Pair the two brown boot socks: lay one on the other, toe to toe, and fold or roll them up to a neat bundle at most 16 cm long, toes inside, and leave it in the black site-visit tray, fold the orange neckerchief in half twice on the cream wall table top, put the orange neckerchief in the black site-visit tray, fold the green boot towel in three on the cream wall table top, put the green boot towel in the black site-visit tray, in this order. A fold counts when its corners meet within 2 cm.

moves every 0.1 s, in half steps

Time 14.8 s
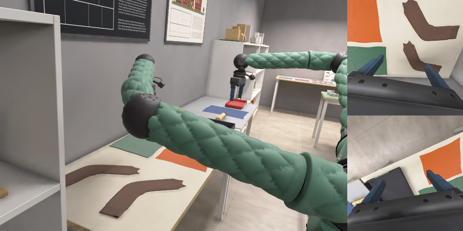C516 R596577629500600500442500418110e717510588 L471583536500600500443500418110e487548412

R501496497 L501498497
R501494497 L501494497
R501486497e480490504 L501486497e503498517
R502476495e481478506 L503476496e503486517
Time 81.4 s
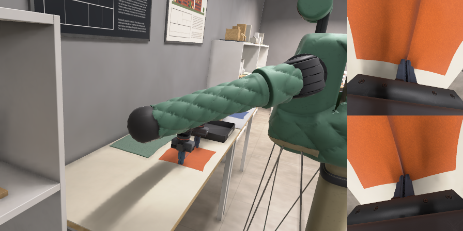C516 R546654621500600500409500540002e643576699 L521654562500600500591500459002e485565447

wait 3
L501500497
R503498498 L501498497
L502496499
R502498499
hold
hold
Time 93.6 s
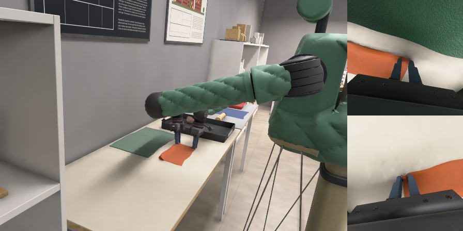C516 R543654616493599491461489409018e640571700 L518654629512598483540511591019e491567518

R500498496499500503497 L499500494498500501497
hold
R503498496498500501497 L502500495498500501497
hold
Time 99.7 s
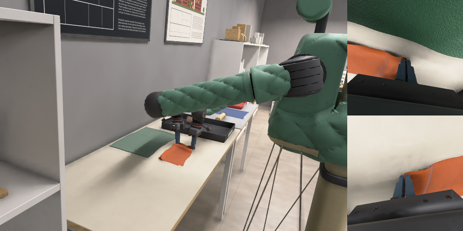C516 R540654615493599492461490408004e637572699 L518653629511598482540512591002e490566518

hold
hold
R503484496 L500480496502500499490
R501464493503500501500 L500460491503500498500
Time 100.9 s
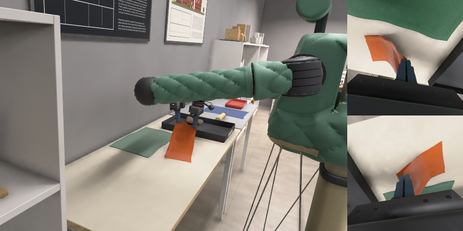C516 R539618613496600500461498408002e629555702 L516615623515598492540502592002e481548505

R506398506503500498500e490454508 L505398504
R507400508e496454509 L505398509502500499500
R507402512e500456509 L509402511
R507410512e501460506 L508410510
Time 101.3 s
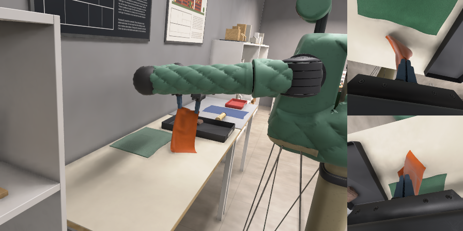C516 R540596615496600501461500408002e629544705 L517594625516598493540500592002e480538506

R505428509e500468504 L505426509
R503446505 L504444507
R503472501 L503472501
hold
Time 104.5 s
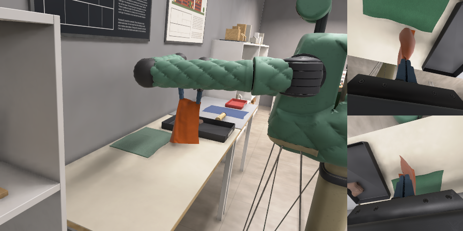C516 R541586616497600501461500408002e629539705 L518584626516598493540500592002e479533506

R496540440504500500500 L496542440503498498500
R495542438506500499500 L494546437
R492544440507500496500 L494548439505500497500
R489546444507500496500 L492546445510500497500
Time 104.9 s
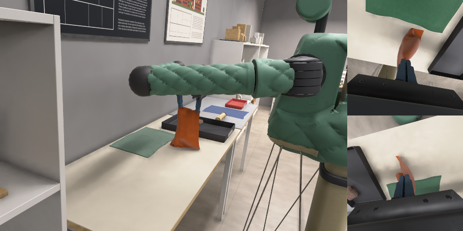C516 R539596603498600505461504408002e617545700 L516594613517598495540497592002e477539493

R489546447510500497500e436524463 L487544448511500496500
R487544448510502497500e434520459 L486546446511500496500
R487544448511500496500 L485546444511498496500
R488542450511500496500 L486544446510498494500
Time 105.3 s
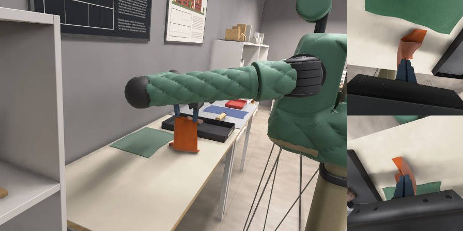C516 R536606592501599512461512409002e603550691 L513605602520598504539488591002e477547476

R486542450510500497500 L485544449509498495500
R486544450510500497500 L486544450510500497500
R487542452511500496500 L487542452511500496500
R488542454511500496500 L487542452511498496500
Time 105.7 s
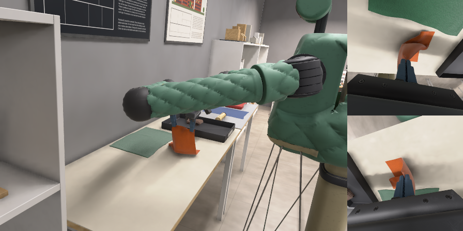C516 R533616582505598520461520410002e590556681 L509615591524596511538480590002e479553460

R489542456510500497500e447508450 L488544454511498496500
R489542456510500497500e440482449 L487544457510500497500
R488540461510500497500e444486449 L487542459509500495500
R487540464510500497500e453506448 L487544459510498494500
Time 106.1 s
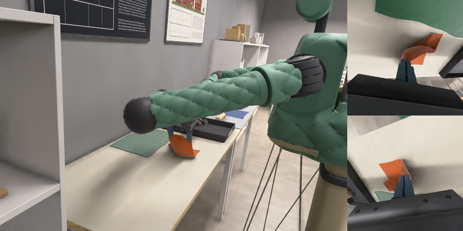C516 R529626572508596528462528412002e577555670 L506624581527594519536472589002e483558446

R489540465509500495500e458518445 L486544462511498496500
R489538465511500496500e453500444 L488540466510498497500
R489538467510500497500e449484441 L488538466510498497500
R489534467510500497500e455490445 L488538466510500497500
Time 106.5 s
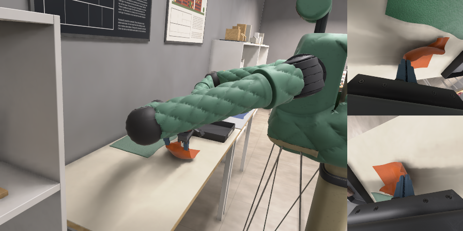C516 R526635564511593535463537415002e567555658 L502634573530592526534464587002e487562434

R488532470510500497500e466510448 L490536466510500497500
R491532471508500498500 L490534469510498497500
R491532471507500496500 L491534471509498495500
R491530471507500496500e467500445 L490530474507500496500
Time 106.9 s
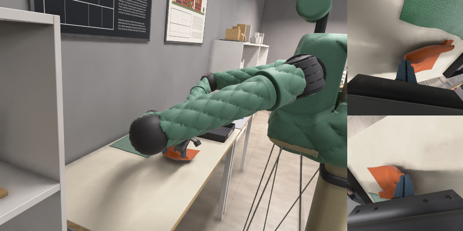C516 R523643558514590541464543417002e561558648 L499642566533589533532457584002e491565426

R492530473508500498500e460480440 L492532473508500498500
R490526474508500498500e466488443 L492530473508500498500
R491526475508500498500 L492528473508498498500
R496524480505500497500 L493522479508498498500
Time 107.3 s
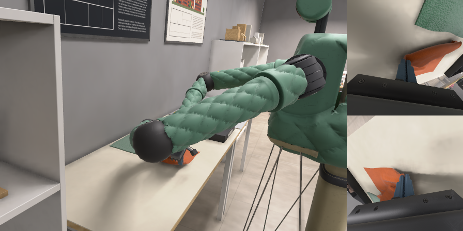C516 R521650552516587546465549420002e554555636 L496649560534586538531452582002e495567419

R499512489 L498514488
R501500497 L501502497500500500500
hold
hold
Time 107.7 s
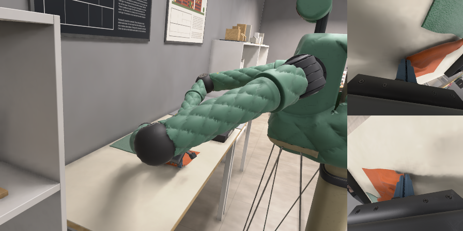C516 R520651550517587547465550421002e553557634 L496652559535585539530450581002e496568418

hold
hold
hold
R504496503
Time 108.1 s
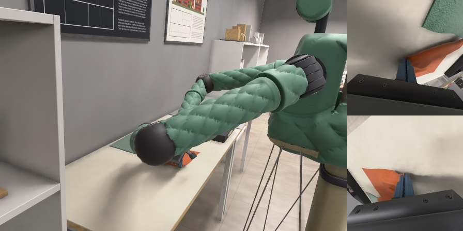C516 R520651550517587547465550421002e553557634 L496652558535585539530450581002e496568418

L504496503
hold
hold
hold
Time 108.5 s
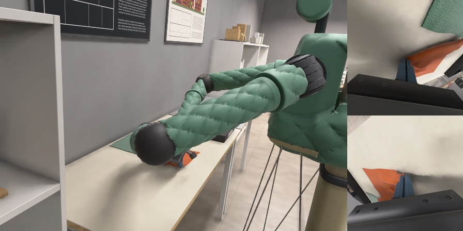C516 R520651551517587547465550421002e553557634 L496651559535585539530450581002e496568418

R503498501502500499533
hold
L503498501
hold
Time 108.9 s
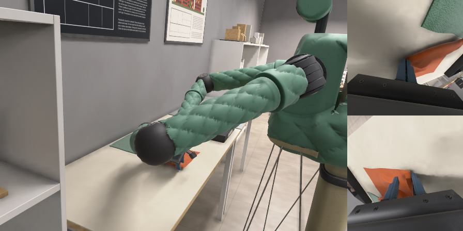C516 R520651551517586548466551421034e553557634 L496651559535585539530450581002e496568418

R501500497499500503500
hold
R499494494
R495478487498500501500
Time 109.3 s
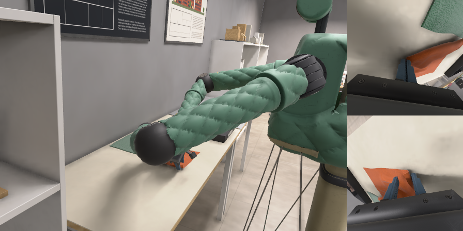C516 R520650550517586548465551421035e553557634 L496652559535585539530450581002e496568418

R498456488488494500500
R505436504470482500500
R509432525458468498500
R510444543454454496500e556468609
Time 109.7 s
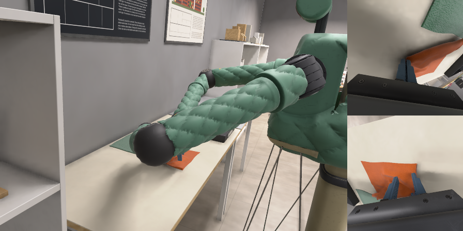C516 R520638552511595529482531407035e558551646 L496651559535585539530450581002e495568418

R502460554459444496500
R494478558469436494500
R489490559477430497500
R486492561483428498500e544480558
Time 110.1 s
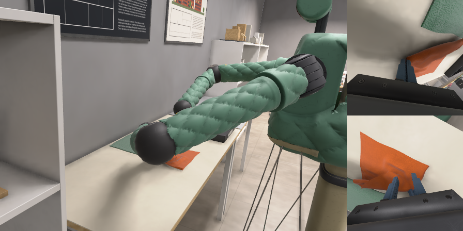C516 R518634565504599511530509405035e570545665 L496652559535585539530450581002e496568418

R488494561486430499500e540476551
R490496560486434499500e540480547
R491494553487440501500
R492494543490450503500
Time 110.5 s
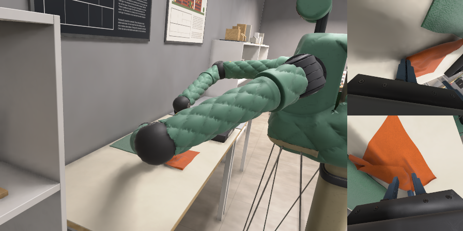C516 R516633577501600502570501429035e580540676 L496651559535585539530450581002e496568418

R495496528493466504500
hold
R501498502
hold
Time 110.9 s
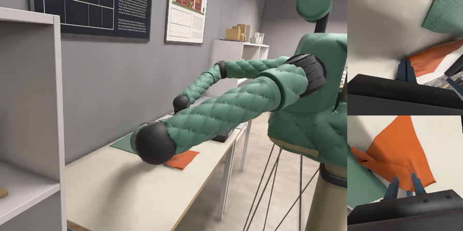C516 R515633579499600500577501436035e583540679 L496652559535585539530450581002e496568417

hold
R504496503500500500500
R504498503500496500500
R504504507496480514500
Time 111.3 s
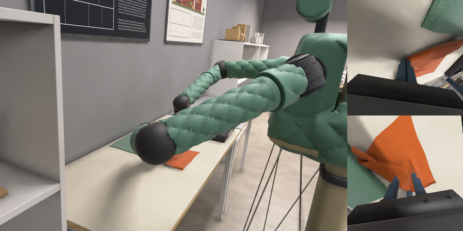C516 R515633579498600500579501439035e583539679 L496651559535585539530450581002e496568418

R503512514492458527500
R504516520493446536500e548510537
R503518521496440541500e556510542
R502518520499438547500e555512538
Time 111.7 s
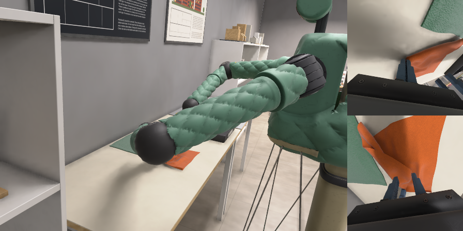C516 R515637584473596490594524474035e594541687 L496651559535585539530450581002e496568418

R502518520503440546500e556518535
R502516520507442549500e561524535
R503520521510446551500e560530530
R500526516513454548500e550540520
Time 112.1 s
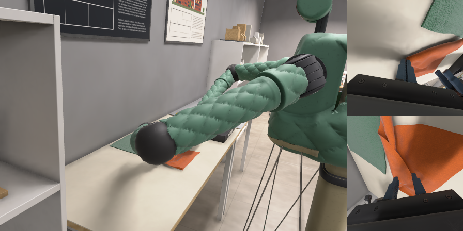C516 R515642588447582479581556515035e607545695 L496651559535585539530450581002e496568417

R492534511513462541500e537550509
R483534503507478526500
R476528493
R473514488
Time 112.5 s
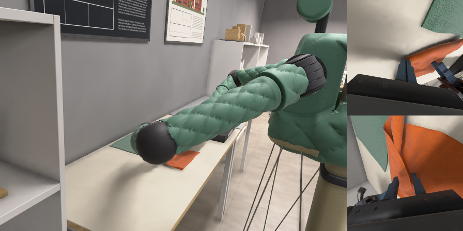C516 R510649588438574475569567529035e611554695 L496651559535585539530450581002e496568417

R477504488500500500500
R487498493
hold
R503496501
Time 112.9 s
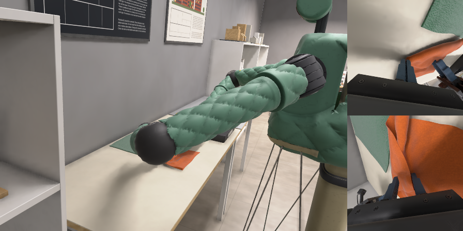C516 R508649586438575475569567529035e608554693 L496652559535585539530450581002e496568417

hold
hold
hold
hold
R503498501500500500495
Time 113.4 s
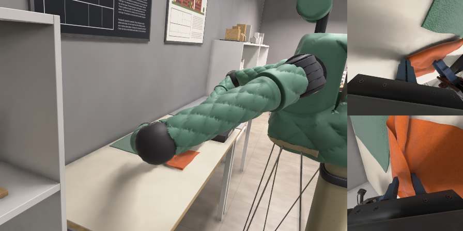C516 R508649586438574475569567529035e608554693 L496652559535585539530450581002e496568417

hold
R503496501500500500495
hold
R503498501500500500495
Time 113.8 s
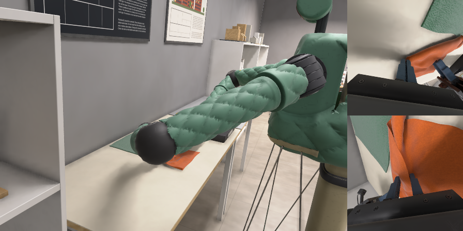C516 R508649586438575475569567529022e608554693 L496651559535585539530450581002e496568417

hold
R503498501500500500495
hold
R502496499500500500495
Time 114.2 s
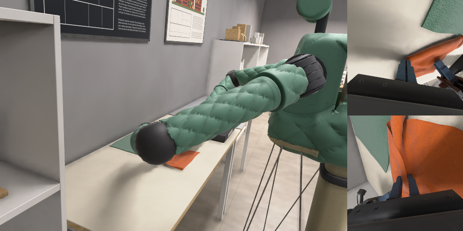C516 R508649586439575475569566529012e608554693 L496652559535585539530450581002e496568417

hold
R503498501500500500497
hold
R503498501500500500497
hold
R503496501501500502497
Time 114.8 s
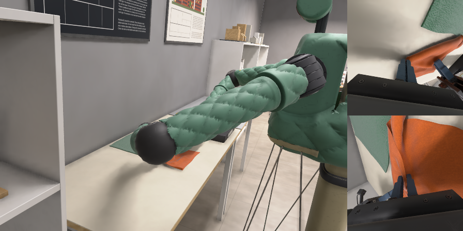C516 R508649586439575475569566529011e608554693 L496651559535585539530450581002e496568417

hold
R503498501498500501500
hold
R503498501500500500500
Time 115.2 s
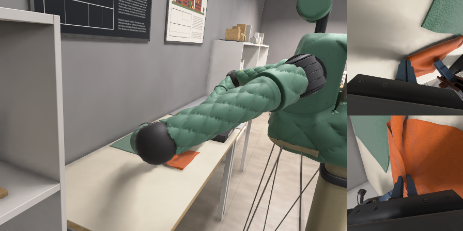C516 R508649587438574474569567529011e608554693 L496652559535585539530450581002e496568417

hold
R505484493500504500500
R510468485500508500500
R514456476500512500500
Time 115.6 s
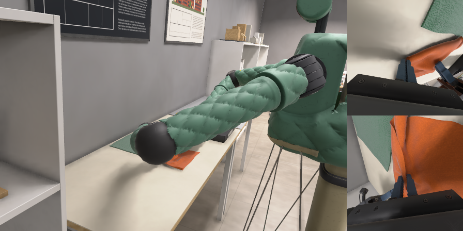C516 R508646585438575476570567527011e608554693 L496652559535585539530450581002e496568417

R517452472500518500500
R520454466500524500500e480514484
R524464461499528498500
R526472456499534498500
